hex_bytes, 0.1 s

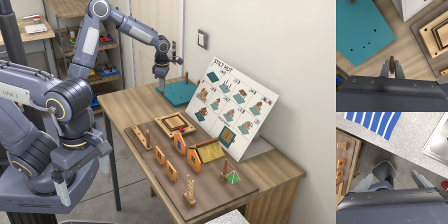R -192 523 516, 0 100 0, -55 0 -83, 110. L -30 721 1354, 0 100 0, -22 0 -98, 14. Base. Camera 827, 0 54 84, 100 0 0

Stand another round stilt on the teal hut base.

7FF7F97FF8008008000008116CE80F7F27FD7A9FF9800800800
